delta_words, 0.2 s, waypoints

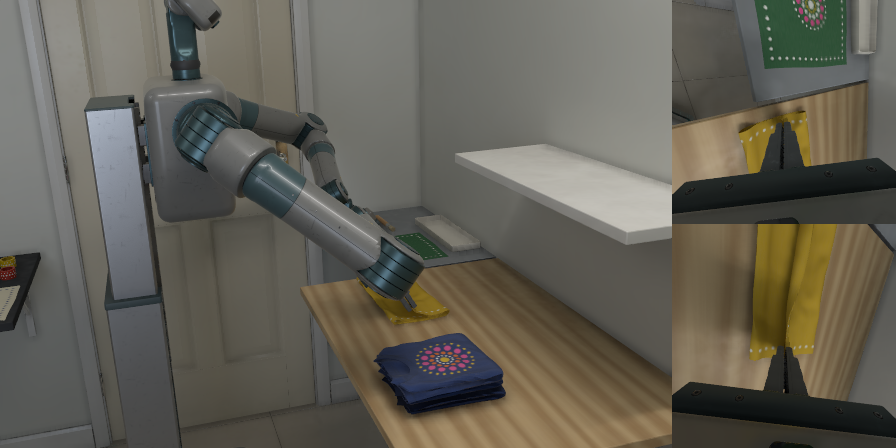R 145 724 1608, 49 86 14, 83 -51 22, 3. L 91 723 1864, 49 86 13, 83 -50 22, 2. Base. Camera 764, -1 30 95, 100 5 0

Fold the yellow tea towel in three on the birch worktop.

R left 9 down 7 near 3 tipaway 0 open 3 L left 7 down 7 near 1 tipaway 0 close 2 B500500500
